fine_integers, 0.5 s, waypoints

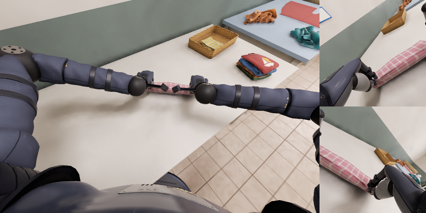R 578 -91 58, 28 0 -96, 96 0 28, 0, tips 15 37 125, 22 48 125, 6 48 125, -13 47 122, -27 49 109. L 578 124 58, 28 0 -96, -96 0 -28, 0, tips 14 -39 125, 22 -52 126, 2 -51 125, -13 -47 122, -27 -49 110. Base. Head 8 56. Camera 121 10 556, 55 8 -83, 14 -99 0
57817,-9107,5812,20666,20736,2919,0,1455,3727,12463,2231,4814,12501,568,4812,12534,-1267,4701,12204,-2746,4858,10935,57761,12384,5789,-20781,20689,-2966,0,1438,-3949,12474,2160,-5233,12621,239,-5059,12536,-1256,-4699,12174,-2704,-4908,10961,0,0,0,1410,9763

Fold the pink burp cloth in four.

55385,-9048,3012,20783,20853,2808,0,1957,7314,10642,1811,2952,11578,491,3815,11963,-1267,4696,12205,-2742,4855,10935,55357,12245,2989,-20780,20714,-2939,0,1958,-7400,10719,1822,-2995,11576,487,-4145,12027,-1257,-4694,12175,-2707,-4904,10961,0,0,-11,1410,9763
